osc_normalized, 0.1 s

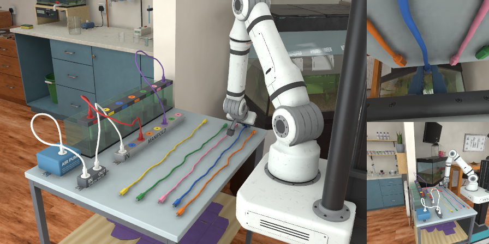R 386 -368 27, 1 -76 -65, 100 1 1, 14. Camera -60 984 671, 44 -79 -42, -87 -50 2

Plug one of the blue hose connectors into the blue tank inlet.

[0.046, 0.057, 0.108, 0.066, -0.054, -0.043, 0.99]
